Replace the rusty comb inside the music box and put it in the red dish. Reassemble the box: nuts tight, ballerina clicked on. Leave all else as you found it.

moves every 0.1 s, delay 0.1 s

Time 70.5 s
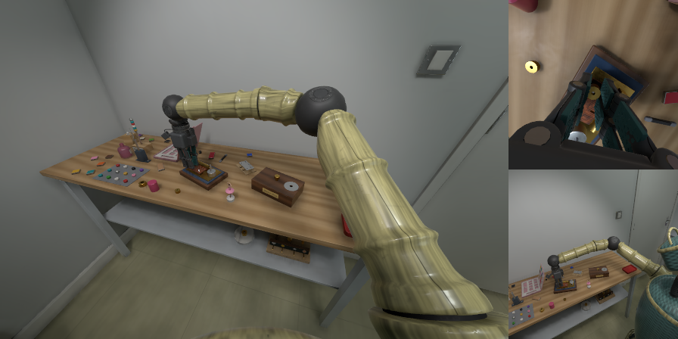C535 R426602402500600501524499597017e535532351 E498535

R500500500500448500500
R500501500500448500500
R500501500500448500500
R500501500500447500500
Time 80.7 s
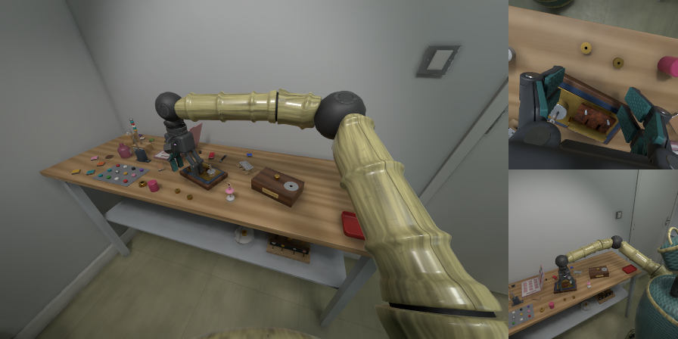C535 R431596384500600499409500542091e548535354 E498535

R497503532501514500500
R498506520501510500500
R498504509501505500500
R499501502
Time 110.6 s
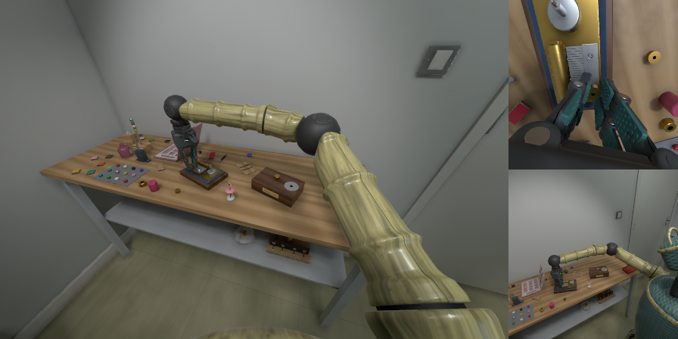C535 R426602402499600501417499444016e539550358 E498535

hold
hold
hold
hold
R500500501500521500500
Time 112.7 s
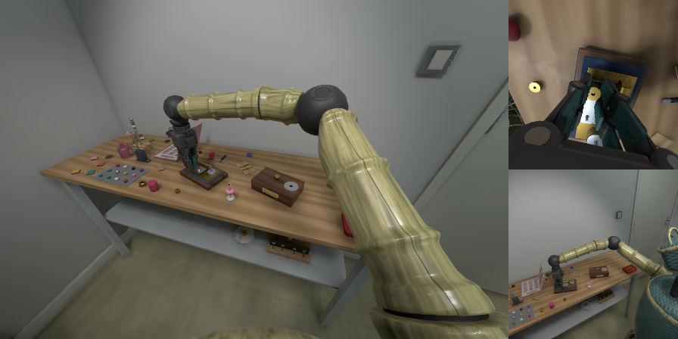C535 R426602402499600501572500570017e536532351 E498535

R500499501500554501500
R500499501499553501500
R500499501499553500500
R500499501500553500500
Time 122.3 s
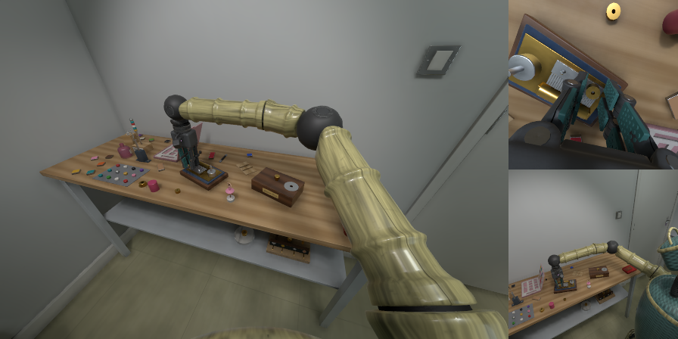C535 R426602402498600501402498521027e539545356 E498535

R500500499501448499500
R500500500500449499484
R500499500500474499500
R500500500500507500500
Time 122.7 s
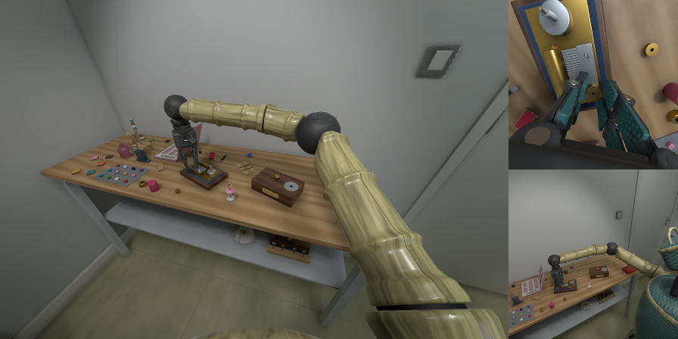C535 R426602402499600500413499451018e539549357 E498535

R500500499500533500500e499484495
R500500500500546500500
R500500500500552500500
R500500500499553501500
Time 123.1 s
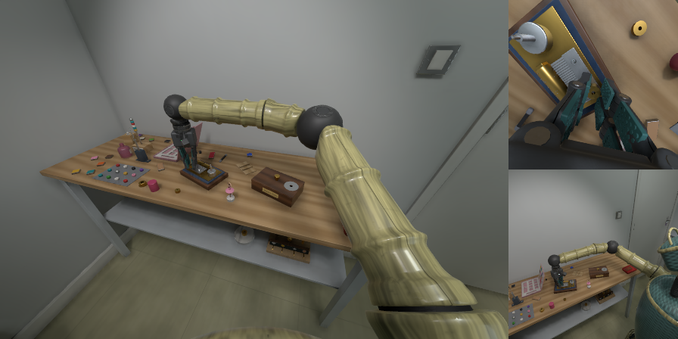C535 R426601402499600501400499500017e538544356 E498535

R500500500499552501500
R500500500500553500500
R500500500500553500500
R499500500499552500500
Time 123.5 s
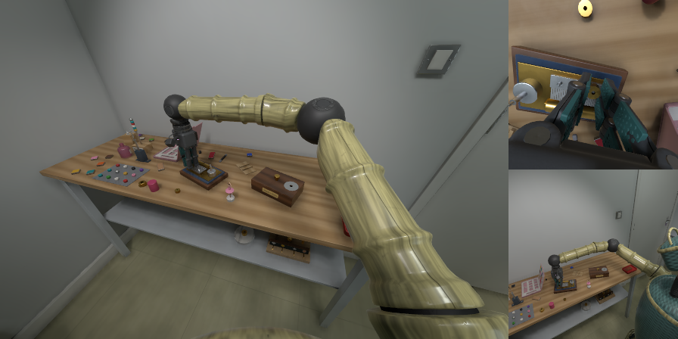C535 R426602402499600501430499571017e538539354 E498535

R499500500499552501500
R499500500500553501500e496483493
R500500500500553500500
R500500500500552500500
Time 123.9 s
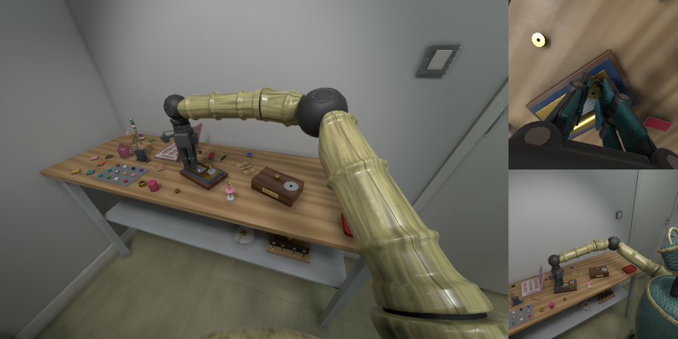C535 R426602402499600501502499600017e536533352 E498535

R500500500500552500500
R499500500499552501500
R499500500499553501500
R499500500499554500500
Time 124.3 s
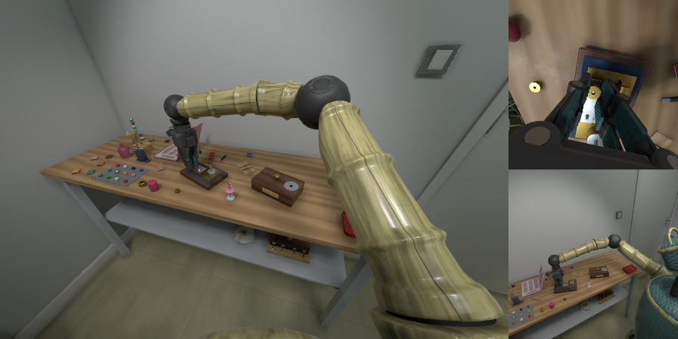C535 R426602402499600500572501569017e534527349 E498535

R499500500500555500500
R500500500500555500500e489480488
R500500500500555500500
R500500500500555500500
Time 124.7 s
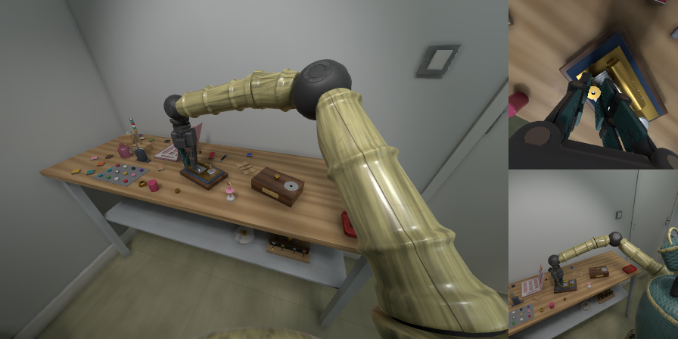C535 R426602402499600500600501494017e530520345 E498535

R500500500499555500500
R500500500499555500500
R499500500500555500500e483481484
R500500500500555500500
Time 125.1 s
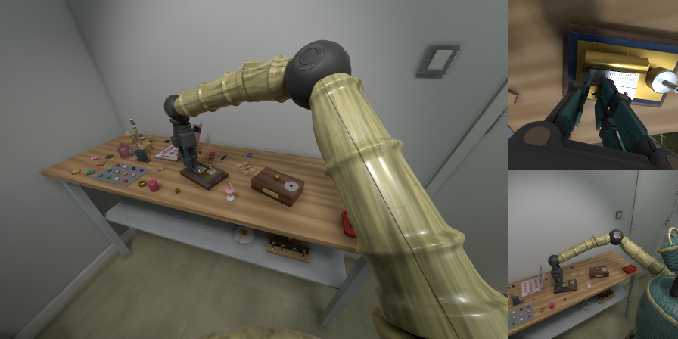C535 R426602402498600500563501422017e525513339 E498535

R500500500500550500500
R500499500500530500500
hold
hold
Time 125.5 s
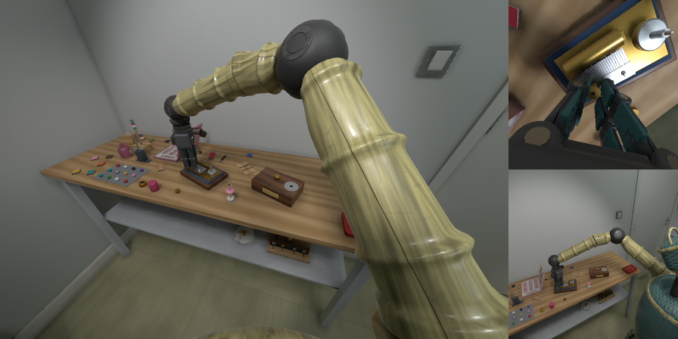C535 R426602402499600501510501401017e520506333 E498535

hold
hold
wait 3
R500499500500489500510e509509509
R500499500500475500509e516516515
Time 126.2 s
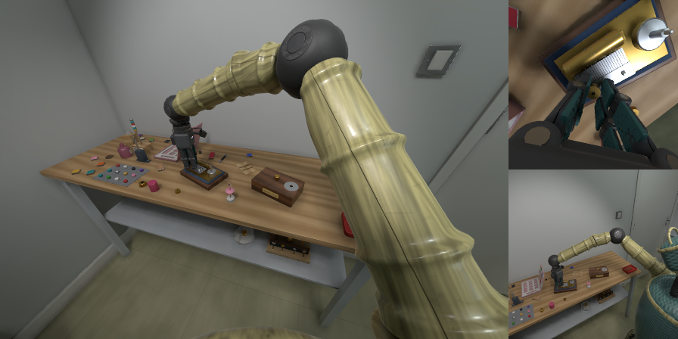C535 R426602402499600501512501401017e520506333 E498535

R500499500500461500500
R500500500501451499500
R499500499501446499500
R500500500500445500500
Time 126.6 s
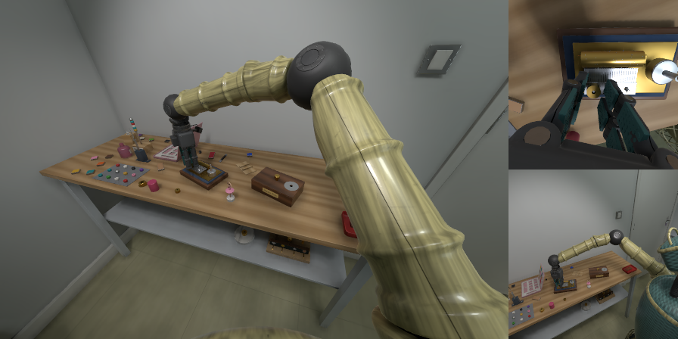C535 R426601402499600501568501427026e526513340 E498535

R500501500500445500500
R500501500501446500500
R500500500501449499500e505509506
R500500500501452499500
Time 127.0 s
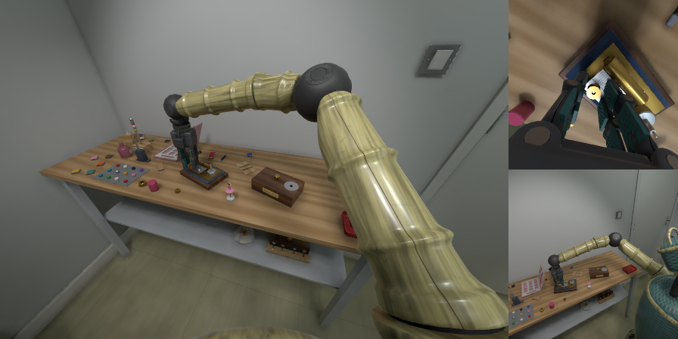C535 R426601402499600501600501500026e532521346 E498535

R499500499500452500500
R500501499500450500500e507514508
R501500501501448500500
R500499499501447499500
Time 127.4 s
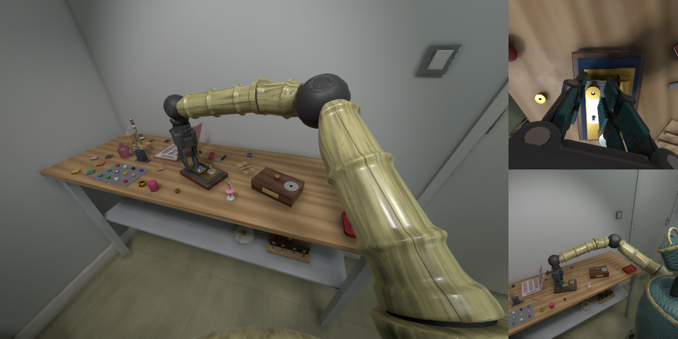C535 R426602402499600501574500568026e534526348 E498535

R500500500500448499500
R500501500500448499500
R500500500501448500500
R500500499501448500500
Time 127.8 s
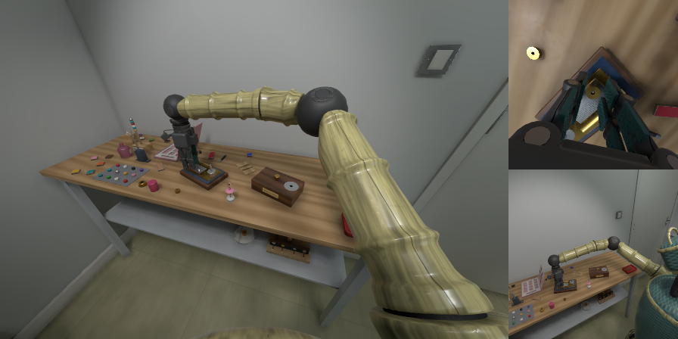C535 R426602402499600501503499600026e536533352 E498535

R500500500500447500500
R499500500500447499500
R499500500501448499500
R500500499501448500500
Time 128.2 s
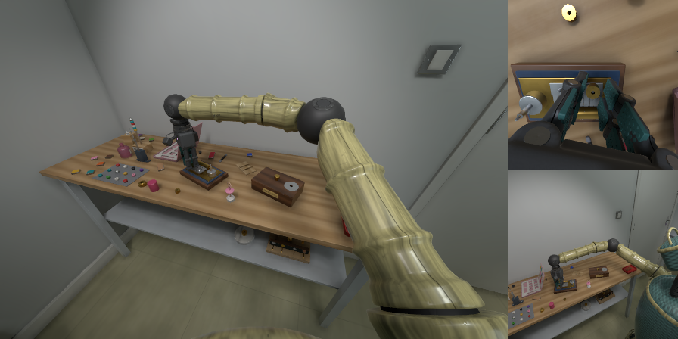C535 R426601402499600501431499573026e538539354 E498535

R500500499500447500500
R500500500501447499500
R499500500501448499500
R500500500501448499500
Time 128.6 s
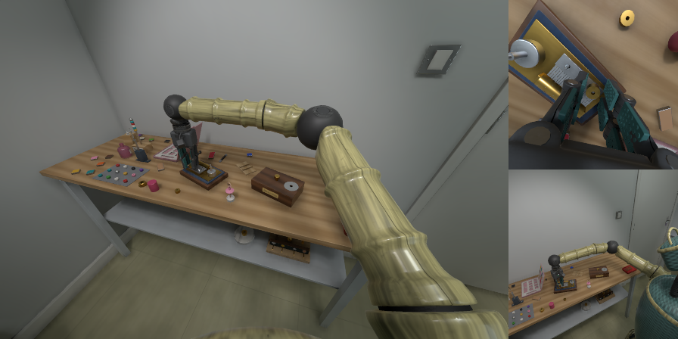C535 R426602402499600501400499502026e539544356 E498535

R500500500500449500486
R500500500500474500500
R500500500500507500500e500493498
R500500500500533500500e498482495
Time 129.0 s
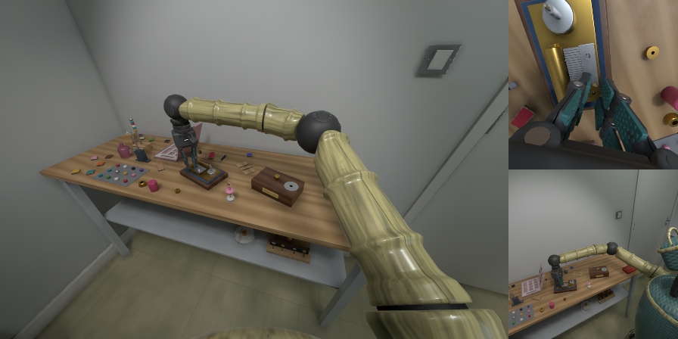C535 R426602402498600501412499453017e539548357 E498535

R500500500500547500500
R500500500500552500500
R500500500499552500500
R500499500499552501500
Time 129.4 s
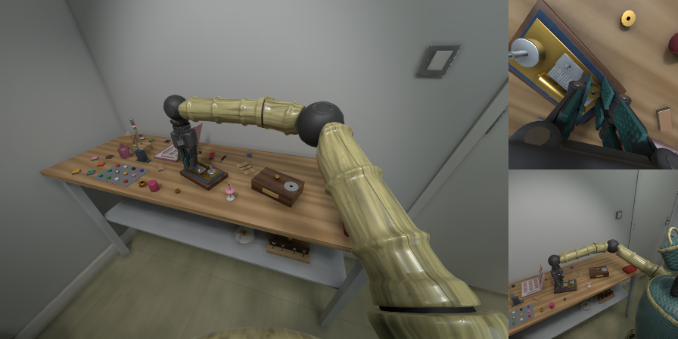C535 R426602402499600501402499520017e538542355 E498535

R500499500500553501500
R500499500500553500500
R500499500499552500500e495484493
R500499500499552500500
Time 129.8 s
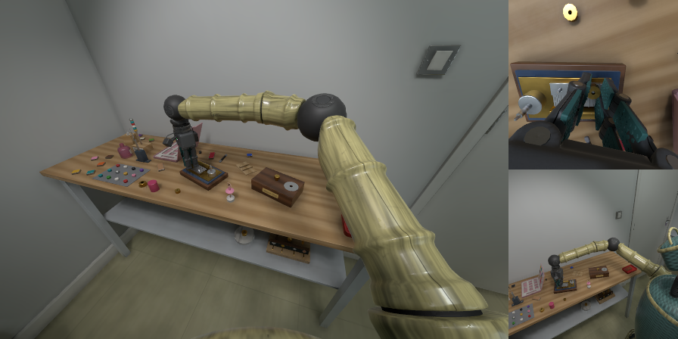C535 R426602402499600501445499584017e537537353 E498535

R500499500500553500500
R500499500500553500500
R500499500500553500500
R500499500500553500500
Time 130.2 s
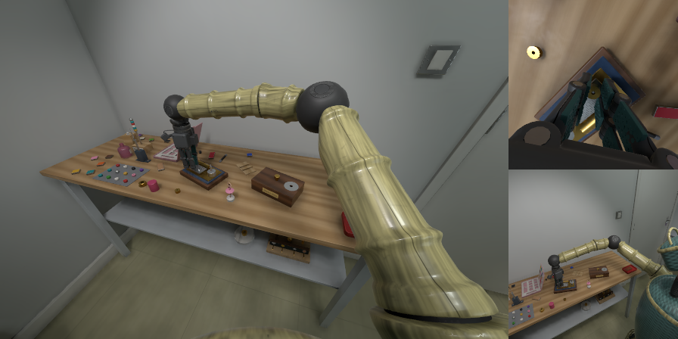C535 R426602402499600501521500598017e535530350 E498535

R500499500499554501500
R500499500500547501500
R500499500500527500500
hold
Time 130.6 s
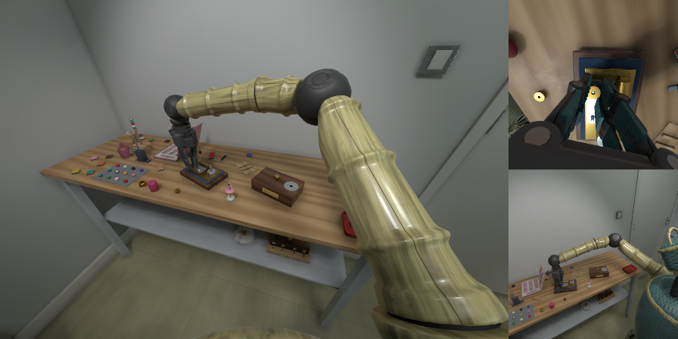C535 R426602402499600501580501560017e533524347 E498535

R500499500500501500500
hold
R500499500500503500500
R500499500500513500500e496493496
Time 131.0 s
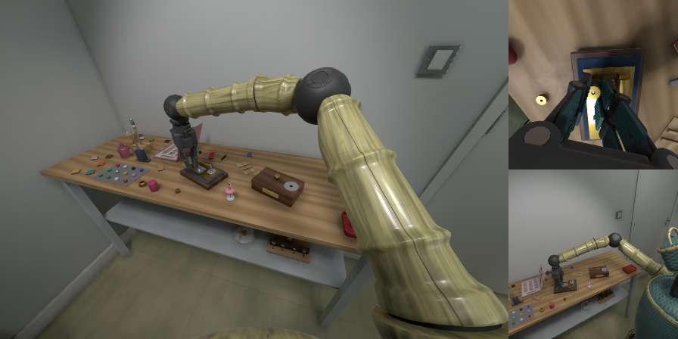C535 R426602402499600501582501557017e532523347 E498535

R500499500500521500500
R500499500500524500500
R500499500500525500500
R500499500500525500500
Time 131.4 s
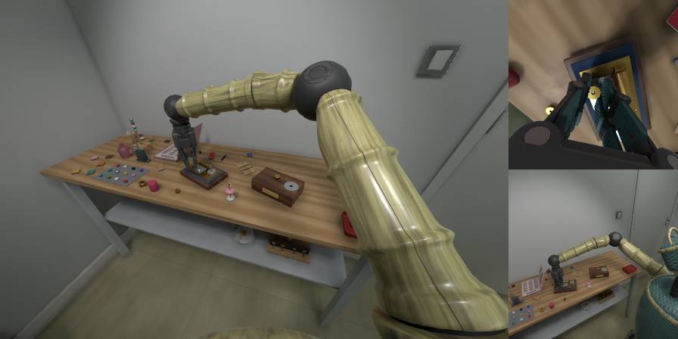C535 R426602402499600501596501529017e531520345 E498535

R500499500500525500500
R500499500500525500500
R500499500500523500500
R500499500500516500500
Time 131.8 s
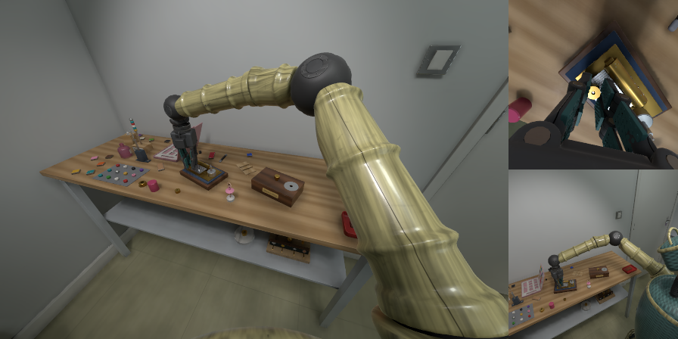C535 R426602402499600501600501496017e529517343 E498535

R500499500500511500500
R500500500500497500500
hold
hold
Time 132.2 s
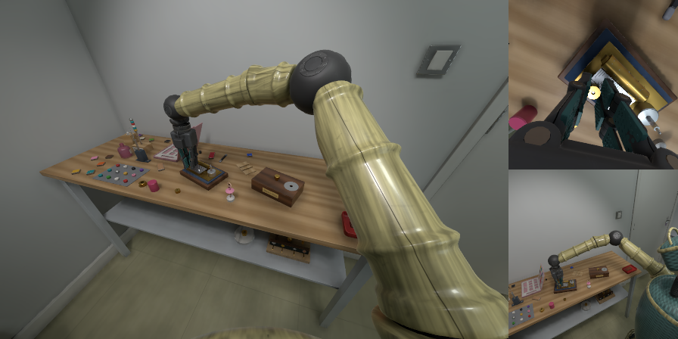C535 R426602402499600501599501485017e528516342 E498535

hold
hold
R500500500500501500490
R500500500500503500500
R500500500500504500500
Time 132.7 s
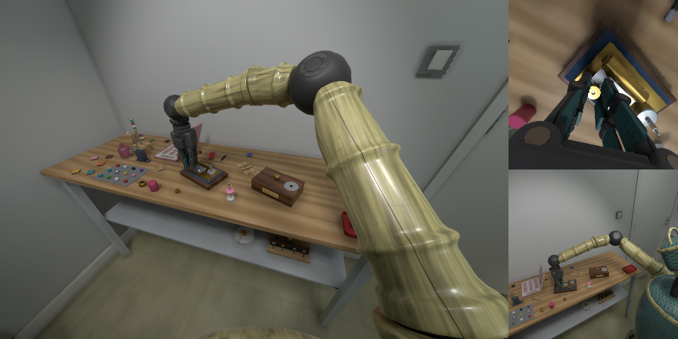C535 R426602402499600501599501485017e528516342 E498535

R500500500500504500500
R500500500500503500500
hold
hold
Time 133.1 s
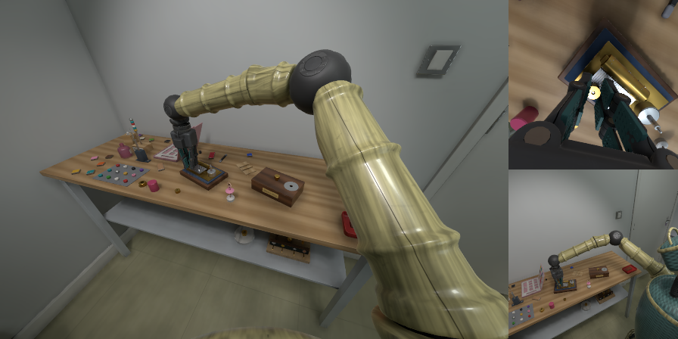C535 R426602402499600501598501481016e528516342 E498535

hold
hold
R500501500
hold
hold
R500501500500501500513
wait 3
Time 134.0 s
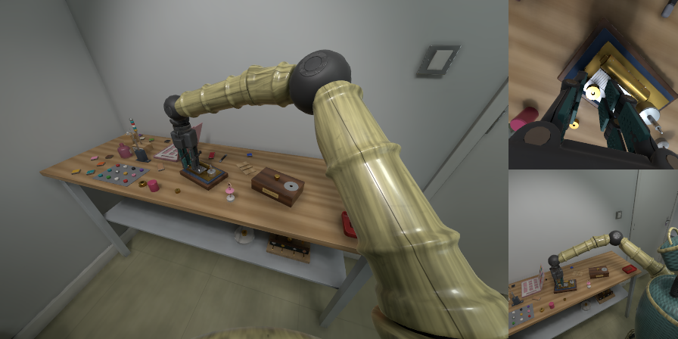C535 R426602402499600501598501480030e528516342 E498535

hold
hold
R500490500500496500500
R500481499500490500500
R499480496500479500500
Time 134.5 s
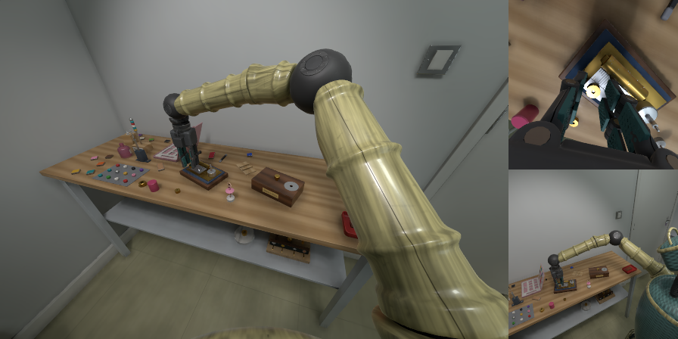C535 R426599402499600501599501485030e528516342 E498535

R497487491500469500503
R495496485500464499503
R494502480500463499500
R493505477500462500500
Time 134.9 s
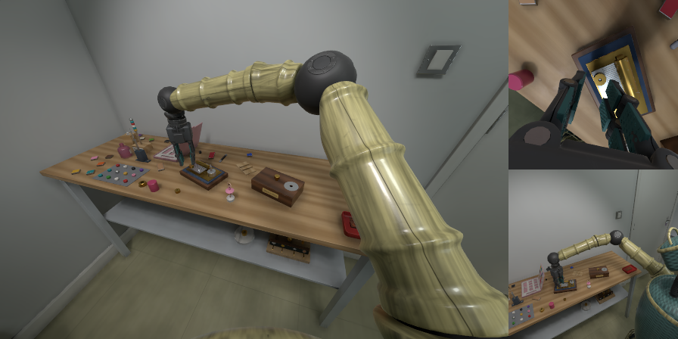C535 R425595397499600500595501531033e531516343 E498535

R492505478500462500500
R493505478500462500500e502506504
R492505477499463499500
R492504477500462500500
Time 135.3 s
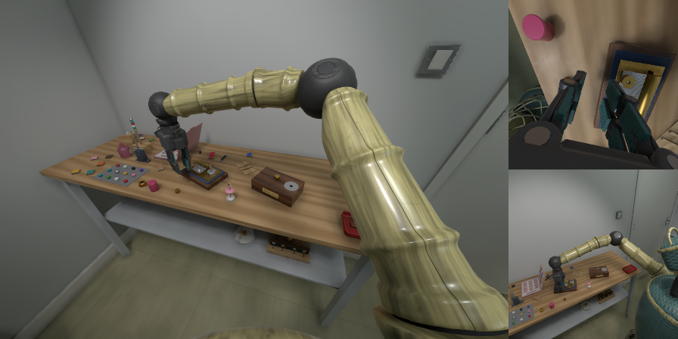C535 R422597387499600500563500578033e533519345 E498535

R493506478500462500503
R495507481500463500500
R494510483499463499500
R496513488500463499500
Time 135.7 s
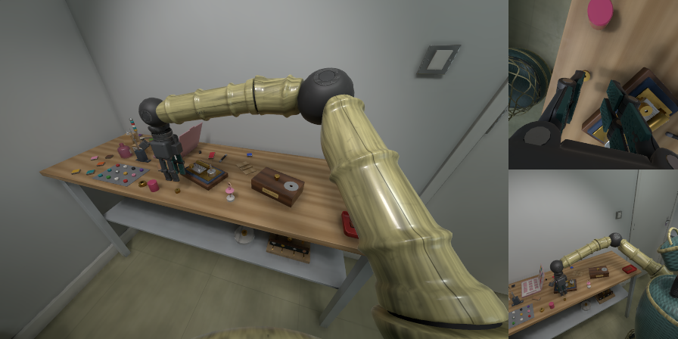C535 R419600378500600500511500599036e534523347 E498535

R497516492500464500500
R498514495500471500500
R499511497500480500500
R500506499500490500500
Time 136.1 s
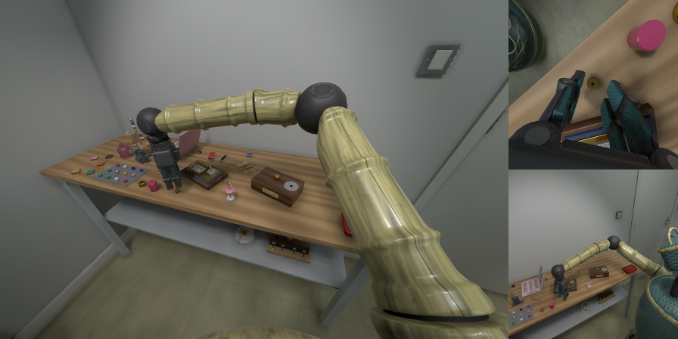C535 R417606375500600501464499593036e534530350 E498535

hold
hold
R499500500500500500500
hold
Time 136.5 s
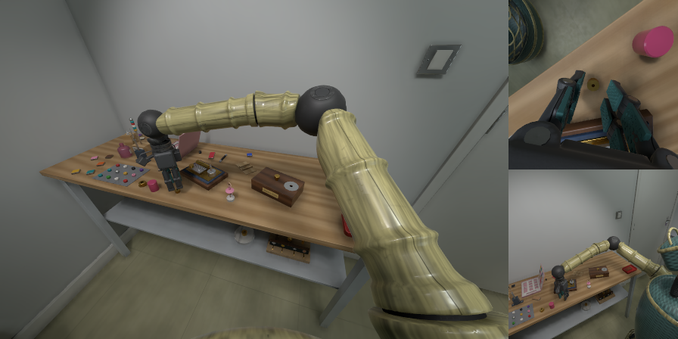C535 R418607375500600500459500591036e535532351 E498535

R500501500500500500497
R501506500
R501512501
R501513501
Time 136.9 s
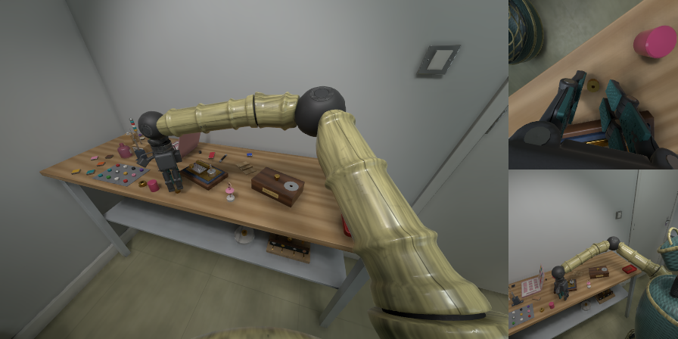C535 R418609375500600500459500591033e535533351 E498535

R500511500500500500497
R500508499
R500508500
R500505500
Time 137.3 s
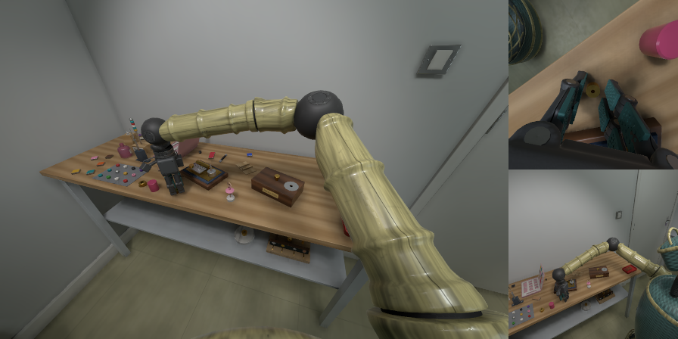C535 R418614375500600500459500591030e534535352 E498535

hold
R500499499500500500482
hold
R500500500
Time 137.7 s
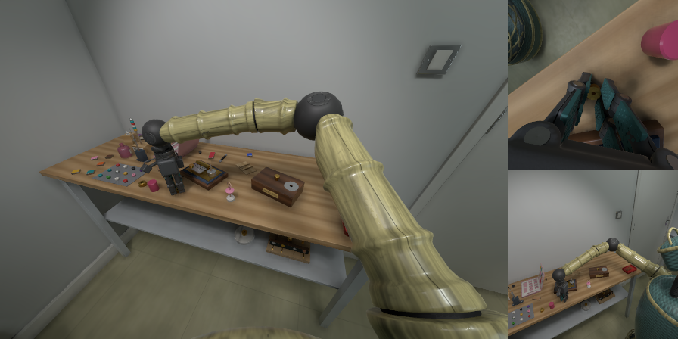C535 R418614375500600500459500591017e534535353 E498535

hold
hold
R500500500500500500494
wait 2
R500491500500495500500
R500481500500488500500
R501475500500478500500
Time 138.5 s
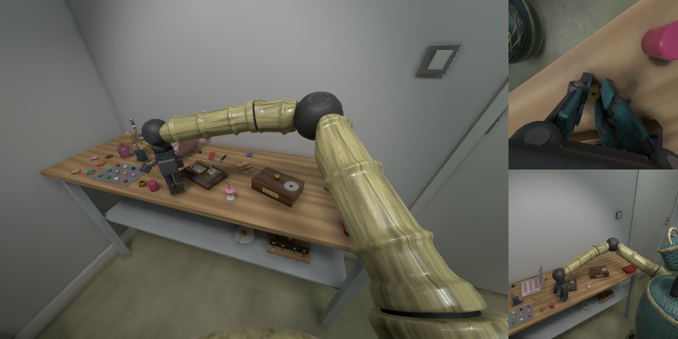C535 R418613375500600500456500590017e535535352 E498535

R502475502500469500500
R506478507500465500500
R511482512499465500500
R515487516499465500500
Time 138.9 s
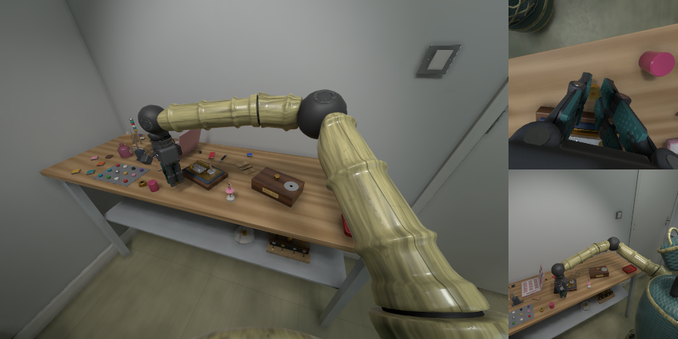C535 R419603377500600500423499564017e537535353 E498535

R517490518500464499500
R519491520501464499500
R519491520500465500500
R519491520500465500500
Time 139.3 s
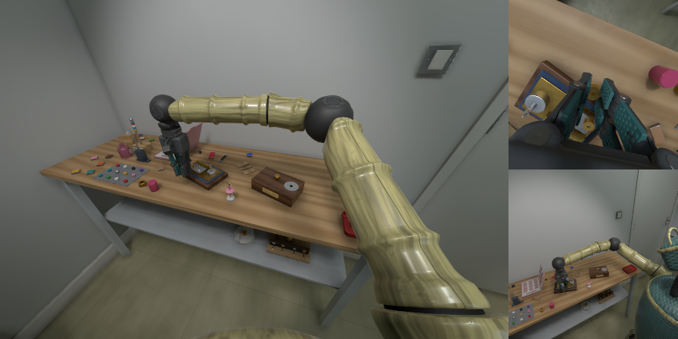C535 R426598384500600500401500515017e543538355 E498535

R518492520500464500500
R515495517500464500500
R513501514500467499500
R507507507500475499500
